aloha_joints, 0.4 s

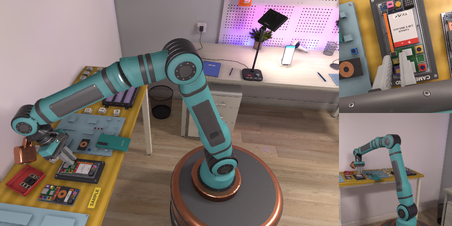R joints -30 16 96 8 91 17, 610 349 36, -42 -8 -91, -19 98 1, 14. Camera 63 769 809, 24 -70 -67, -95 -32 0
[-0.518, 0.285, 1.673, 0.140, 1.595, 0.298, 0.13]

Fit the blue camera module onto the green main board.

[-0.509, 0.265, 1.668, 0.136, 1.620, 0.292, 0.13]
